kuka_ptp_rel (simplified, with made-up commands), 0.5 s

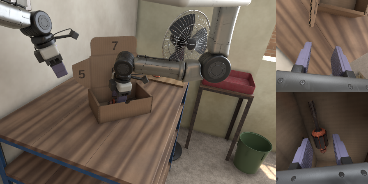R joints -9 1 -44 99 -17 -84 149, 278 -4 886, 23 -6 -97, -94 25 -24, 43. L joints 58 55 -97 115 73 -54 -46, 364 202 1024, -9 -33 -94, -96 28 0, 43. Torso joints 591. Base. Camera -322 477 1329, 63 -62 -47, -67 -74 8

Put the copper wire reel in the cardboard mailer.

R: PTP_REL {A1 -3.15, A2 6.56, A3 -1.76, A4 18.61, A5 2.80, A6 -11.56, A7 -8.65}
R: GRIP(72.6)
L: PTP_REL {A1 -0.02, A2 -0.05, A3 0.00, A4 0.04, A5 -0.05, A6 0.01, A7 0.09}
